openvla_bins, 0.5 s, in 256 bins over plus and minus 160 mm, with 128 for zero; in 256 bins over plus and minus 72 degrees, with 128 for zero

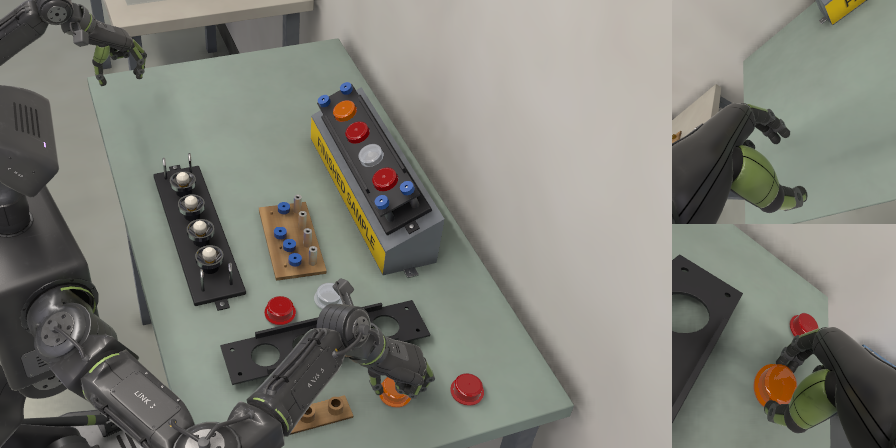R 102 276 1497, -5 72 69, 98 -8 16, 42, tips 15 19 124, 23 76 125, 6 76 125, -10 40 63, -21 39 57. L -469 -322 1918, -4 71 70, -88 31 -36, 62, tips 15 -8 124, 24 -85 125, 7 -85 125, -10 -40 66, -21 -39 60. Base. Camera 1261, 5 -72 -70

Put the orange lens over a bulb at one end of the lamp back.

103 83 126 129 124 124 70 128 129 128 128 126 128 128 126 128 128 128 124 128 129 126 128 128 128 128 128 128 165 128 128 128 128 128 128 128 128 128 128 128 128 128 128 128 128 128 128
